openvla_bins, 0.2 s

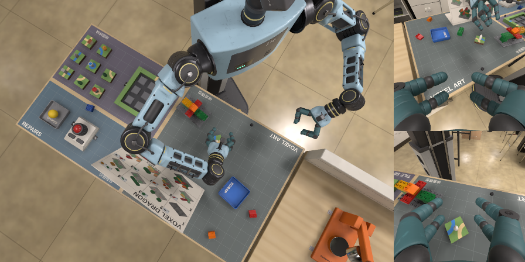R 109 19 999, 23 -63 74, 96 29 -5, 57, tips 19 -37 131, 19 37 131, -19 36 131, -19 -37 131. L 421 -11 956, -66 47 58, -49 -86 13, 34, tips 19 25 109, 19 -25 110, -19 -25 110, -19 25 110. Base. Camera 1115, -1 -15 -99

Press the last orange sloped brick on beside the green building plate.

137 145 124 126 132 157 132 128 128 128 128 128 128 128 128 128 128 128 128 128 128 128 128 128 128 78 128 128 128 128 128 128 128 128 128 128 128 128 128 128 128
